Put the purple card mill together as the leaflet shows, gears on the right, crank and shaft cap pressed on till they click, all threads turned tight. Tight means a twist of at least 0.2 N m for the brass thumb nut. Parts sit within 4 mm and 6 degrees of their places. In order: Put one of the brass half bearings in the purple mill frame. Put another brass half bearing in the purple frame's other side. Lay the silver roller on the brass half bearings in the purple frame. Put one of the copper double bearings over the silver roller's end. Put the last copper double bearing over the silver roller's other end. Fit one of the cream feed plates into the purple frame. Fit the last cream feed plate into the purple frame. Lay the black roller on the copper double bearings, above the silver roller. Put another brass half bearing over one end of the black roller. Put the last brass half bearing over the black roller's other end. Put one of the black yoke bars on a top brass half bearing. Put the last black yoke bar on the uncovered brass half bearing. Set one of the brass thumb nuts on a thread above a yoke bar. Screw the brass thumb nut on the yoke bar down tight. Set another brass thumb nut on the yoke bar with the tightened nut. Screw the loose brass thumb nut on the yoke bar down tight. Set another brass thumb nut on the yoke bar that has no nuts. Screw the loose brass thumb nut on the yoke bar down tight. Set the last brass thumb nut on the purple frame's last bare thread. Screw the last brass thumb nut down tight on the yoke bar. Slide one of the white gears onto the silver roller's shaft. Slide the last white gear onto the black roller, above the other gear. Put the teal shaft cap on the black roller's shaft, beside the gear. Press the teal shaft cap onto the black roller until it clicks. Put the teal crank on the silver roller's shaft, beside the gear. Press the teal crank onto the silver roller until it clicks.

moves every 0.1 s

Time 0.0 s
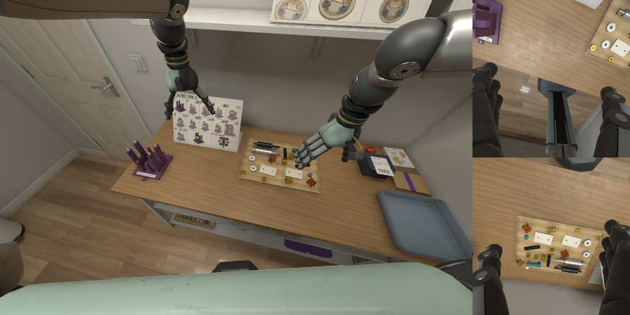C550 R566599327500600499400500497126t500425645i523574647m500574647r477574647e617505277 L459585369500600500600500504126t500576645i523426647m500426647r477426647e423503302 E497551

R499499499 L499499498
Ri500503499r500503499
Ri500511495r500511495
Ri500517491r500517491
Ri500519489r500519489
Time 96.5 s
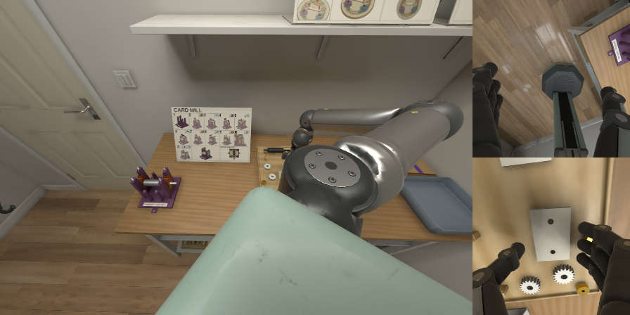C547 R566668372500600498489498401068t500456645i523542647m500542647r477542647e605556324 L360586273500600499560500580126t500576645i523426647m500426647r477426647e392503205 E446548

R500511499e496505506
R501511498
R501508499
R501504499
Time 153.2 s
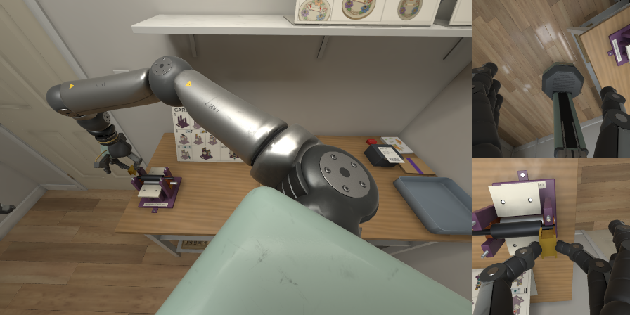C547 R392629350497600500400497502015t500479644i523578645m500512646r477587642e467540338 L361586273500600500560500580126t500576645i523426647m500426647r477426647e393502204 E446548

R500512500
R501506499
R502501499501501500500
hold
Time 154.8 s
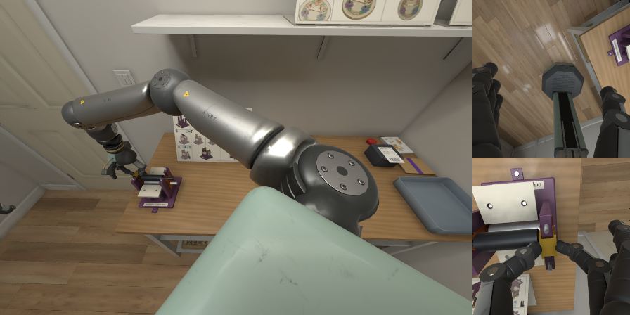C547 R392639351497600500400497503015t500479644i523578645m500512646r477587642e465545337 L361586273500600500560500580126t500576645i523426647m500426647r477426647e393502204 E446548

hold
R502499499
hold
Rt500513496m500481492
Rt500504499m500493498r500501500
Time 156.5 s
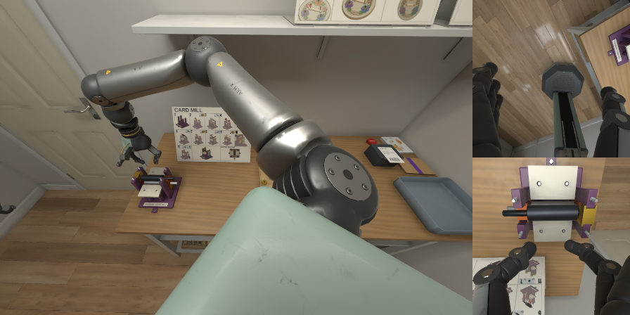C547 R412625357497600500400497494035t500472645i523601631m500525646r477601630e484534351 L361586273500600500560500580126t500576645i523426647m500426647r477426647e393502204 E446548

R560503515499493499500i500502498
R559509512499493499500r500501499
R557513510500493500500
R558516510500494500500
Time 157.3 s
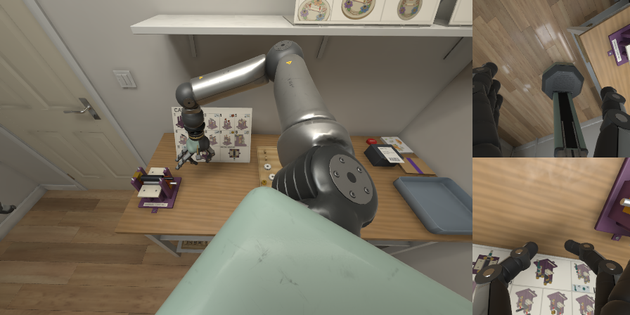C547 R463639367497600499404497473034t500473645i523602629m500525646r477602629e531539366 L361586273500600499560500580126t500576645i523426647m500426647r477426647e393503204 E446548

R557518509500493500500
R558518509500493499500
R556517509500494499500
R557518509500494499500
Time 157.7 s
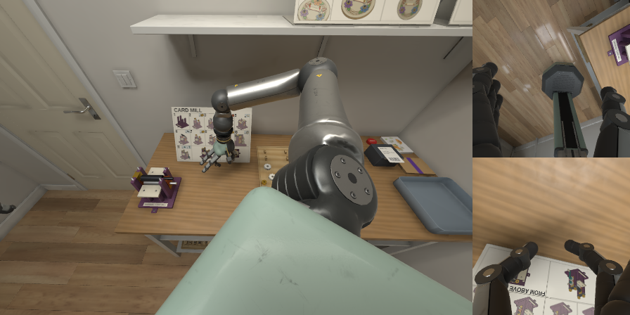C547 R488647372497600498407496463034t500473645i523602629m500525646r477602629e555548364 L361586273500600499560500580126t500576645i523426647m500426647r477426647e393503204 E446548

R557516510501493500500
R557514512501493500500
R558512514500493499500
R558508517500493499500e537514477
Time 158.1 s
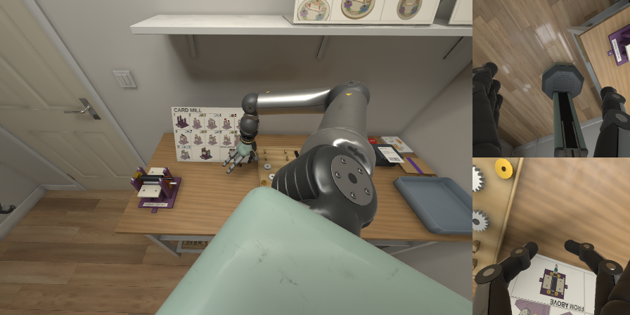C547 R513654377497600498412496453034t500473645i523602629m500525646r477602629e577558354 L361586273500600499560500580126t500576645i523426647m500426647r477426647e392503205 E446548

R558506520501493499500e533506477
R557503521501493499500e526502479
R556500523501493499500e522498481
R554498525501494499500e516495485
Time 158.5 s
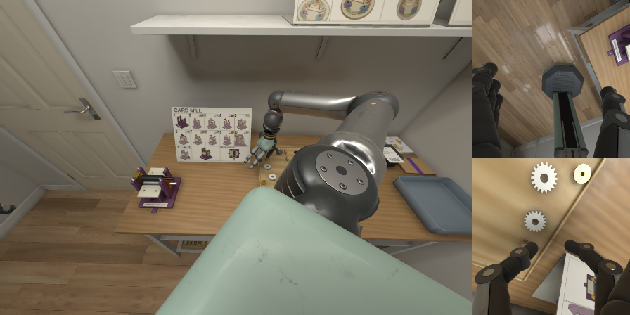C547 R538655388497600498417496444034t500473645i523602629m500525646r477602629e590560343 L361586273500600499560500580126t500576645i523426647m500426647r477426647e392503205 E446548

R556499524500493499500e511491490
R555499524500493499500e506487493
R556499525500493499500
R556498525501493499500
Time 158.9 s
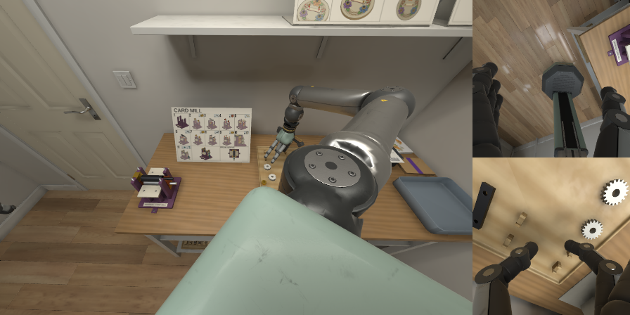C547 R562656399497600497423496436034t500473645i523602629m500525646r477602629e594556339 L360586273500600499560500580126t500576645i523426647m500426647r477426647e392503205 E446548

R555498524501493500500
R556498524500493499500
R555499523500493499500
R554499523501494499500
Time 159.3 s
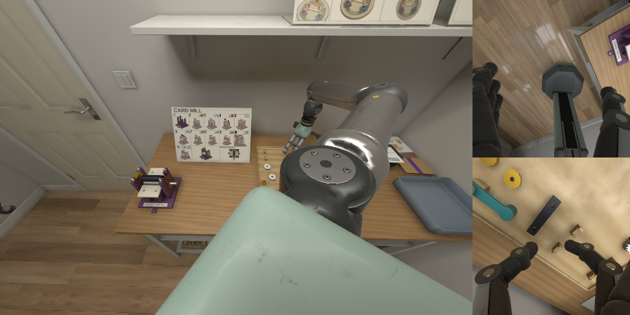C547 R586655410497600497430496429034t500473645i523602629m500525646r477602629e591555342 L360586273500600499560500580126t500576645i523426647m500426647r477426647e392503205 E446548

R552499522501494499500
R542498517500495499500
R529498512500496499500
R515498506
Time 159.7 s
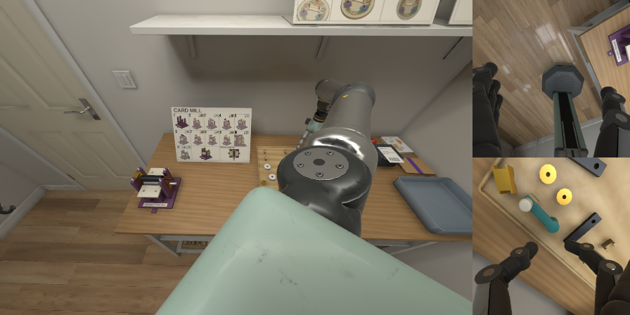C547 R602655417498600497435496424034t500473645i523602629m500525646r477602629e579559351 L360586273500600499560500580126t500576645i523426647m500426647r477426647e392503204 E446548

hold
hold
R500498498501500500500
hold
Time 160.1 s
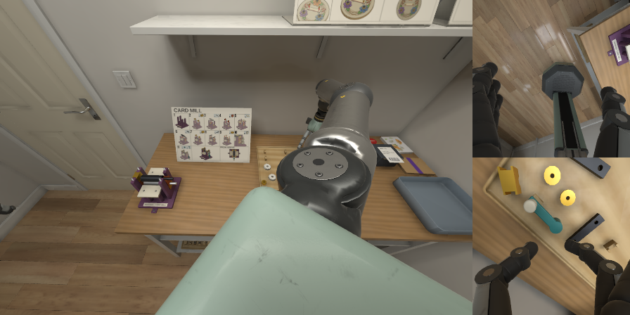C547 R603655417498600497435497424034t500473645i523602629m500525646r477602629e578559352 L360586273500600500560500580126t500576645i523426647m500426647r477426647e392503204 E446548

hold
hold
hold
R499499497
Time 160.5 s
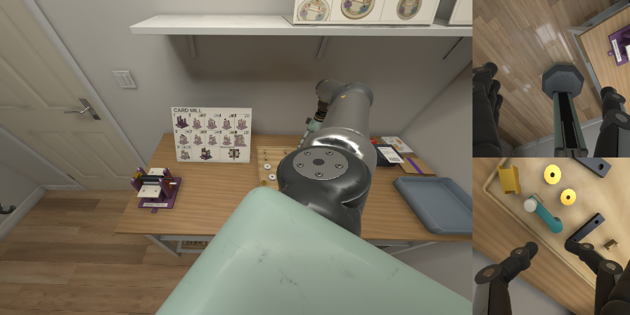C547 R602655417498600497435497424034t500473645i523602629m500525646r477602629e579559352 L360586273500600499560500580126t500576645i523426647m500426647r477426647e392503204 E446548

R499498497
hold
hold
R500499498
hold
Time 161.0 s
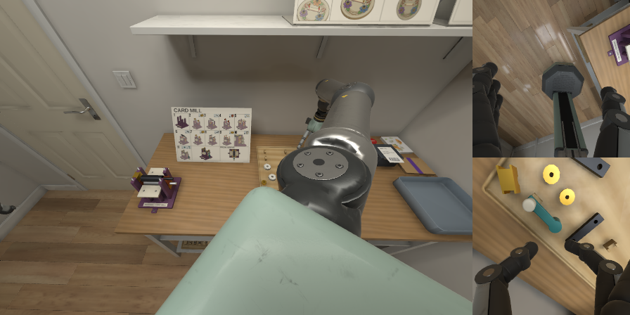C547 R602655417498600497435497424034t500473645i523602629m500525646r477602629e579559352 L360586273500600499560500580126t500576645i523426647m500426647r477426647e392503204 E446548

B496498500
B486491499
B473482499
B464476499
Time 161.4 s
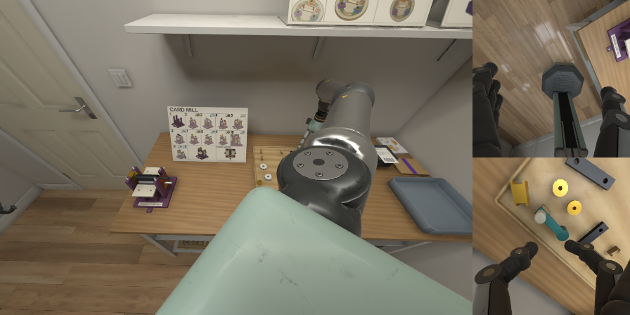C547 R604655417499600497435497424034t500473645i523602629m500525646r477602629e580559352 L362587273501600499560500580126t500576645i523426647m500426647r477426647e393503204 E446548

B462475498
B467479498
B480487499
hold
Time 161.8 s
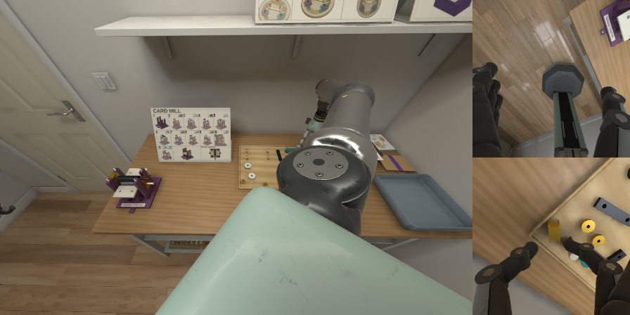C547 R600656417497600497435496424034t500473645i523602629m500525646r477602629e574559352 L359585273499600499560501580126t500576645i523426647m500426647r477426647e387503205 E446548

hold
hold
hold
hold
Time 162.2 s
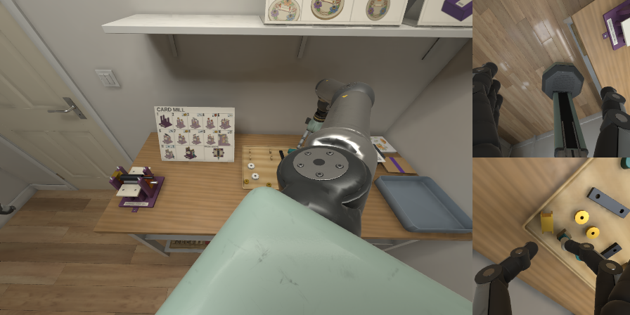C547 R603655417498600497435497424034t500473645i523602629m500525646r477602629e581559352 L361587273501600499560500580126t500576645i523426647m500426647r477426647e394503205 E446548

hold
hold
hold
hold
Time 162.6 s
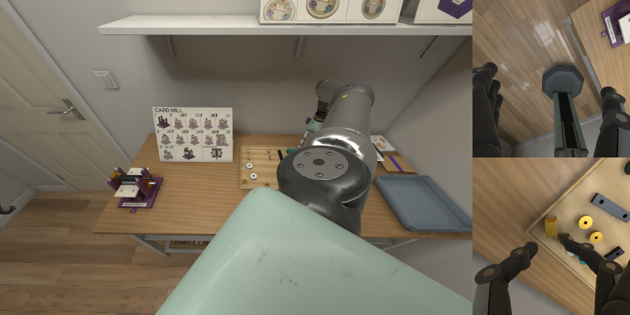C547 R602655417498600497435497424034t500473645i523602629m500525646r477602629e579559352 L360586273500600499560500580126t500576645i523426647m500426647r477426647e391503204 E446548

hold
R499508497
R500517497500501500500
R499518497
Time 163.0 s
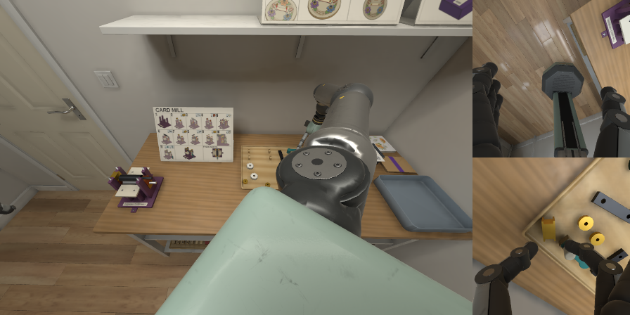C547 R602660417498600497435496424034t500473645i523602629m500525646r477602629e579559352 L360586273500600500560500580126t500576645i523426647m500426647r477426647e392503205 E446548

R498516497501501500500
R498513498
R500511498
R499511498
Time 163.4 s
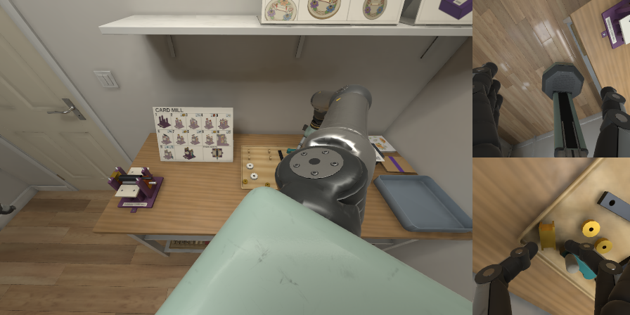C547 R601667417498600498434497425034t500473645i523602629m500525646r477602629e579560352 L360586273500600499560500580126t500576645i523426647m500426647r477426647e392503204 E446548

R500510498
R500505499
hold
hold
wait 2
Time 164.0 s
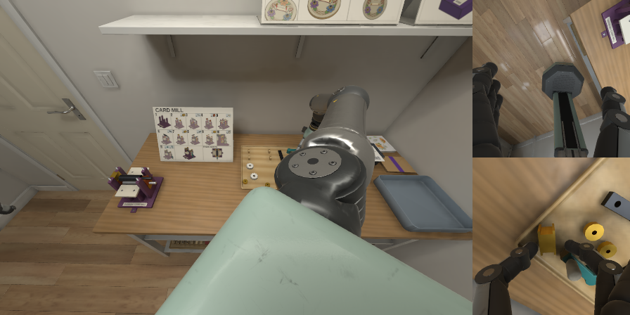C547 R601669417498600498434497425034t500473645i523602629m500525646r477602629e578561353 L360586273500600499560500580126t500576645i523426647m500426647r477426647e392503204 E446548

R501499498
R502499498
hold
hold
hold
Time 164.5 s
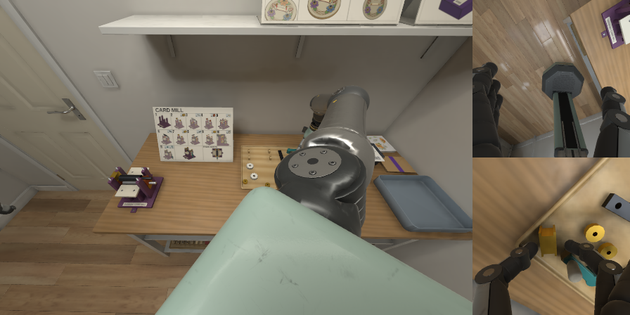C547 R602669416498600498434497425034t500473645i523602629m500525646r477602629e578561353 L360586273500600499560500580126t500576645i523426647m500426647r477426647e392503204 E446548

R502498498
R504498498
hold
hold
